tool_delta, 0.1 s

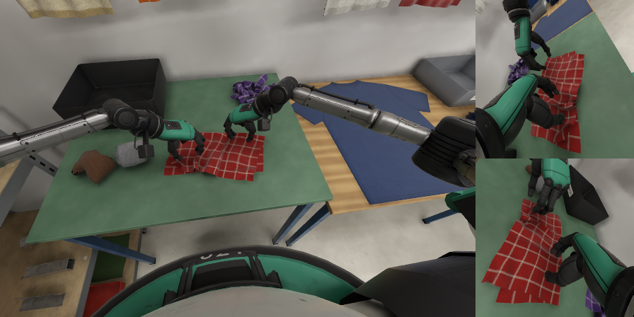R 10 479 414, 1 100 1, -94 0 35, 40, tips 15 18 124, 23 74 126, 6 74 125, -9 41 67, -21 39 60. L -148 472 341, 0 100 1, -88 0 -48, 43, tips 15 -17 124, 24 -75 125, 6 -75 125, -10 -40 66, -21 -39 59. Base. Head -9 54. Camera 1422, 0 83 56, 100 0 0

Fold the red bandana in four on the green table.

R527469504500500518495t500502499i500498500m500497499r500500499l500500499 L493526500500500482494t500497500i500502500m500502500l501499500 B500500500
